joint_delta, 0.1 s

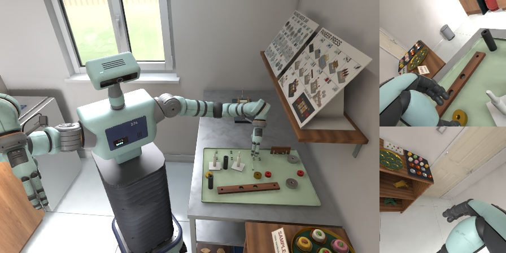R joints 113 92 -58 100 137 -118 77, 455 -326 436, 0 0 -100, 100 0 0, 81, tips 13 -10 103, 18 89 104, 3 90 105. L joints 12 67 24 93 128 -109 -2, 427 480 130, -3 -4 -100, -75 67 0, 36, tips 13 -15 104, 20 -63 105, 5 -64 105. Torso joints 231. Base. Camera 989 -219 874, -70 43 -57, 55 83 -4

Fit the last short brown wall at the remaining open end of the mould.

L462492529539438546566499t500501500i500500500m500500500 B500500500
